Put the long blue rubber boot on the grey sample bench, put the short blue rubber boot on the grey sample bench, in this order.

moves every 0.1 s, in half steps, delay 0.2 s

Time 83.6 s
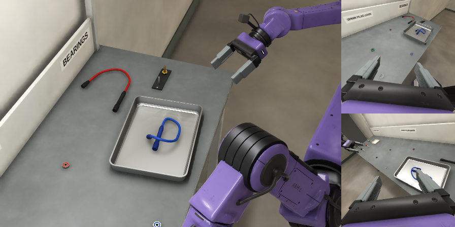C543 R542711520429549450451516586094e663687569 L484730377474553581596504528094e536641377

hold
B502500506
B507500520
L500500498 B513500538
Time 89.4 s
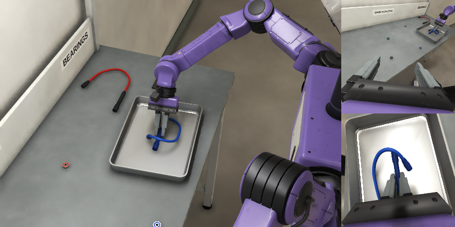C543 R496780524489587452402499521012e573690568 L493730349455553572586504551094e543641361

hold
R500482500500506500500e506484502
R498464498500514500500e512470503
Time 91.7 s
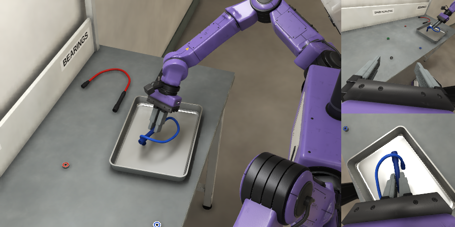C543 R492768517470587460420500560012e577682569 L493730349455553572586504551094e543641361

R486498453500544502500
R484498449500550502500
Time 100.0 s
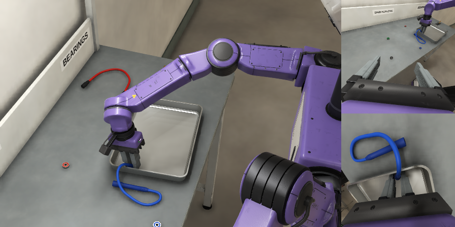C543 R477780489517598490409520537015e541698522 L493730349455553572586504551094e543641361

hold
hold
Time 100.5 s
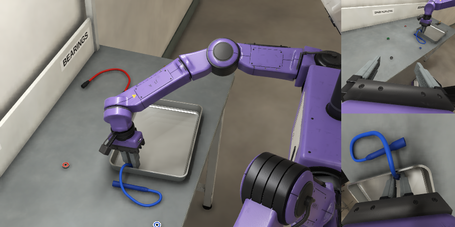C543 R477779488517598490409520537015e541698522 L493730349455553572586504551094e543641361

R500432494502492502500
R498438480504488504500
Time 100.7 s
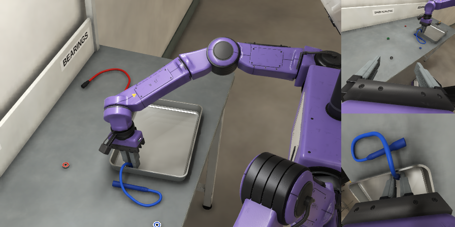C543 R476777488517598490409520537015e541695523 L493730349455553572586504551094e543641361

R495452462506486505500
R494474446506484505500
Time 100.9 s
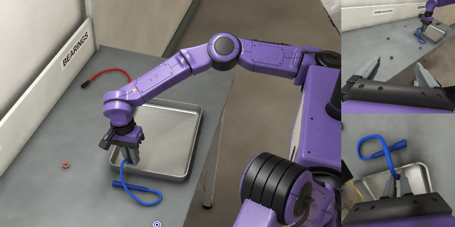C543 R476771488517598490408519535015e541692523 L493730349455553572586504551094e543641361

R491494439506484505500
R492514448504486506500
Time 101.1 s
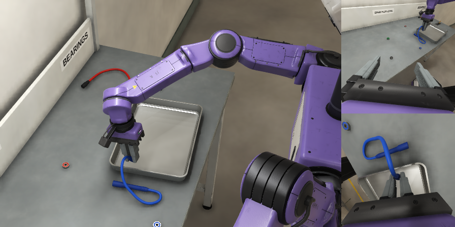C543 R476767484515599493406517531015e541690521 L493730349455553572586504551094e543641361

R495528464504490504500
R497528482
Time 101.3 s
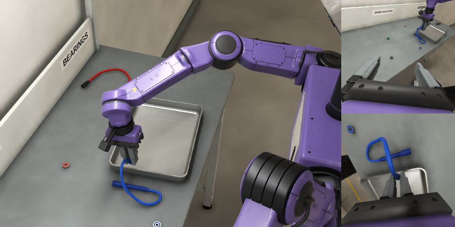C543 R475768479514599496405515527015e540691517 L493730349455553572586504551094e543641361

R499518492500496502500
hold
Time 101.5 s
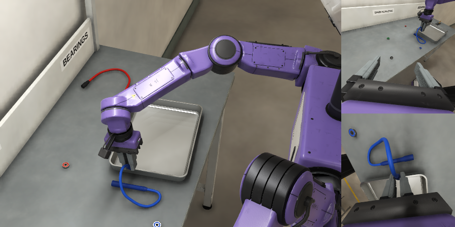C543 R475769478514599497404514525015e540692514 L493730349455553572586504551094e543641361

hold
hold
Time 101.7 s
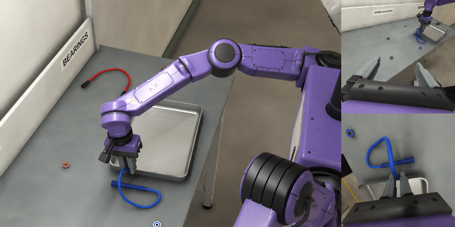C543 R475771477513599497404514524015e540693514 L493730349455553572586504551094e543641361

hold
R500518500
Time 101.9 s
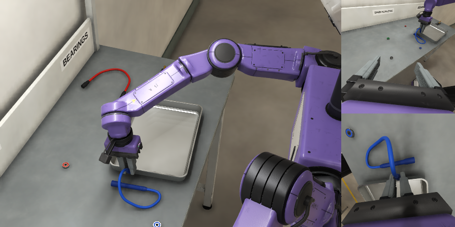C543 R475771477513599497404513524015e540693514 L493730349455553572586504551094e543641361

R500534500
R500546500
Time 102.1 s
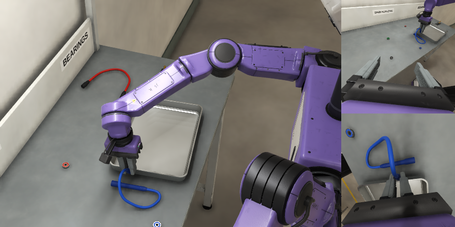C543 R475771477513599497404513524015e540693514 L493730349455553572586504551094e543641361

R500546500
R502540500
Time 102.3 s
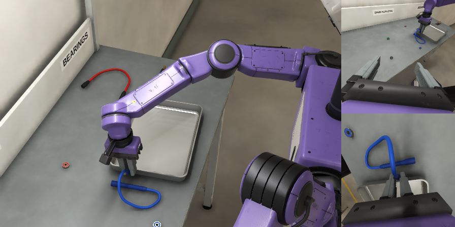C543 R475775477513599497404514524015e540695514 L493730349455553572586504551094e543641361

R502532500
hold
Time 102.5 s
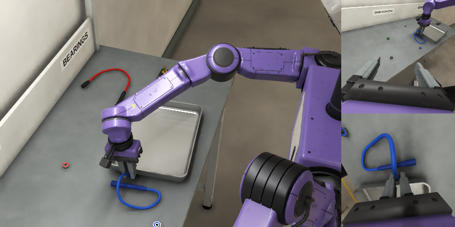C543 R475778477513599497404514524015e540697513 L493730349455553572586504551094e543641361

R500510500
hold
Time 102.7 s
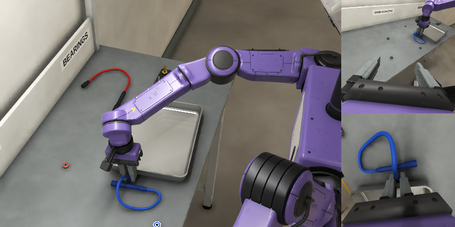C543 R475780477513599497404514524015e540699513 L493730349455553572586504551094e543641361

hold
hold
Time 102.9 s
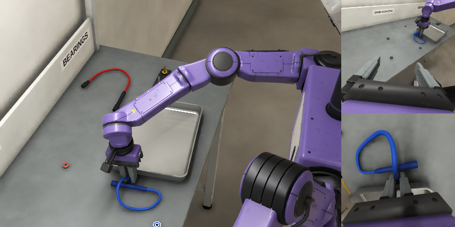C543 R475781477513599497404514524015e540699513 L493730349455553572586504551094e543641361

R500502500500500500520
hold
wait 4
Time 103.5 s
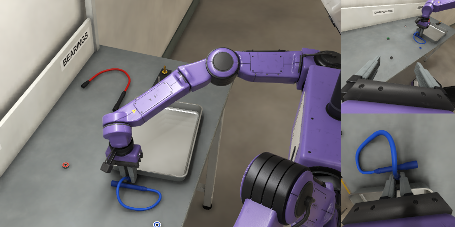C543 R475781477513599497404514524027e540699513 L493730349455553572586504551094e543641361

hold
hold
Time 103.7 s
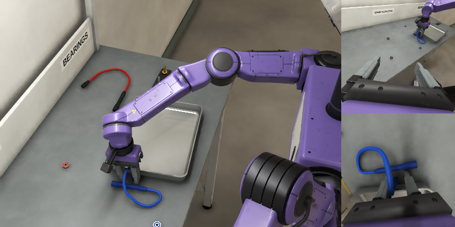C543 R475781477513599497404514524035e540699513 L493730349455553572586504551094e543641361

hold
hold
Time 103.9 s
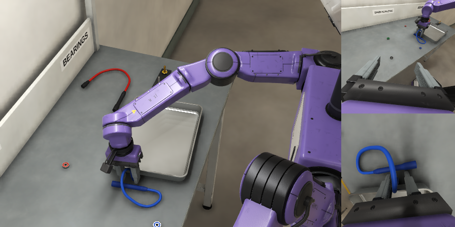C543 R475781477513599497404514524035e540699513 L493730349455553572586504551094e543641361

hold
hold
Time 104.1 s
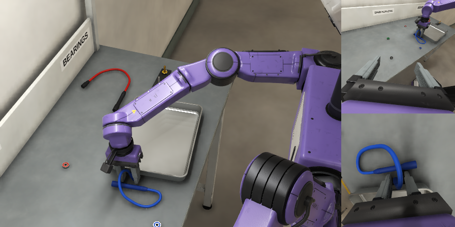C543 R475781477513599497404514524035e540699513 L493730349455553572586504551094e543641361

R496474502500500500507
R494446502
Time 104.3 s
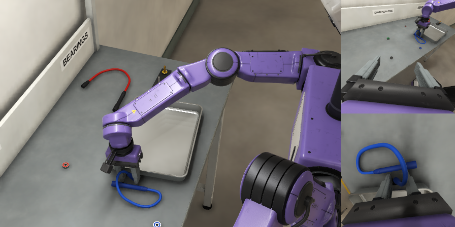C543 R475781477513599497404514524035e540699513 L493730349455553572586504551094e543641361

R491414507498500500500
R493398511494502502500e506434526
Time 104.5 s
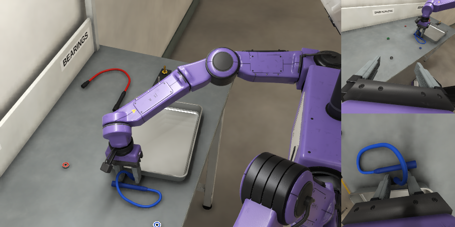C543 R474777477513599497404513524042e540698513 L493730349455553572586504551094e543641361

R497400518485504509500
R506408526475508516518
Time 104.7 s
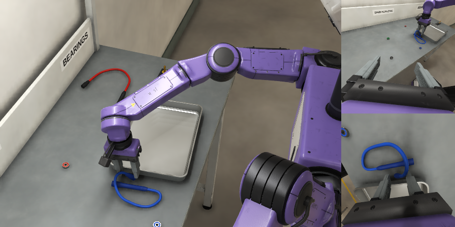C543 R474771478513599496404513524042e540693514 L493730349455553572586504551094e543641361

R513418533468510521500
R517424539462512523520
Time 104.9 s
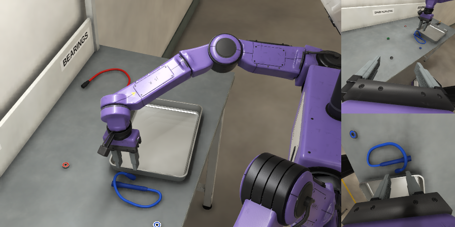C543 R474764479509599491404511525060e541687521 L493730349455553572586504551094e543641361

R519430539462512521500
R519436535466510521500
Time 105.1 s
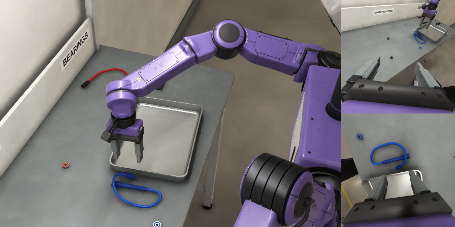C543 R475758482503598482404508527080e545683531 L493730349455553572586504551094e543641361

R514456523477508514500
R507474513
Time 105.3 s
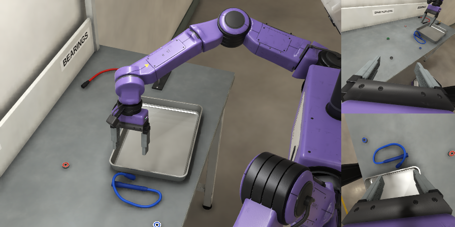C543 R477751486495595470405504530080e550682541 L493730349455553572586504551094e543641361

R502490504494502502500
hold
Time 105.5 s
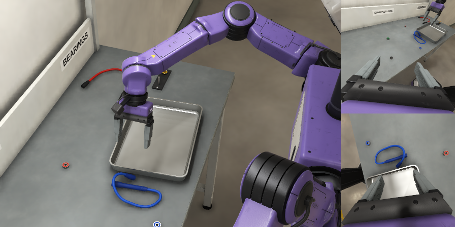C543 R477749487492594467405503531080e553681545 L493730349455553572586504551094e543641361

hold
hold
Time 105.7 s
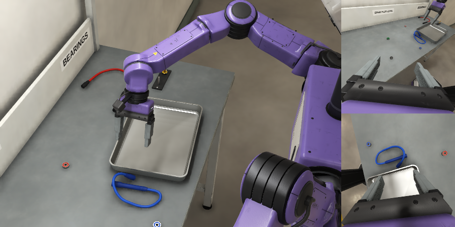C543 R477749486492594467405503531080e553681546 L493730349455553572586504551094e543641361

hold
hold
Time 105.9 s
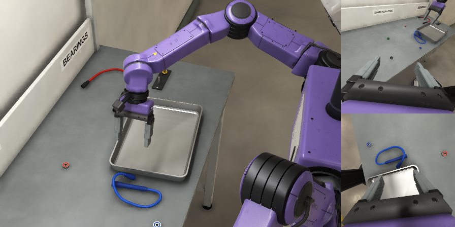C543 R477749487492594467405503531080e553681546 L493730349455553572586504551094e543641361

hold
hold
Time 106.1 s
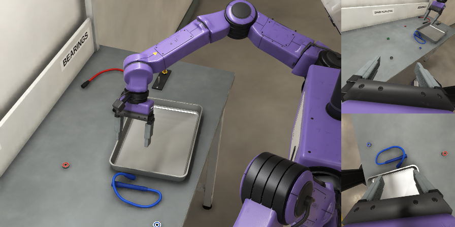C543 R477749487492594467405503531080e553681546 L493730349455553572586504551094e543641361

hold
hold
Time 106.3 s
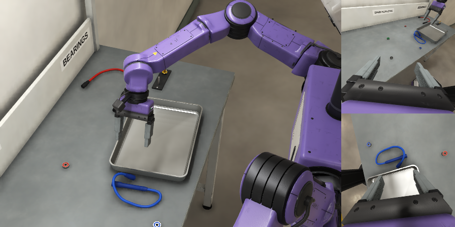C543 R477749487492594467405503531080e553681546 L493730349455553572586504551094e543641361

hold
hold
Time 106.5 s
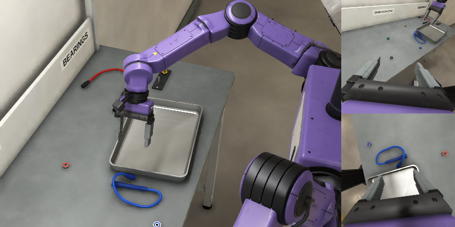C543 R477749487492594467405503531080e553681546 L493730349455553572586504551094e543641361

done
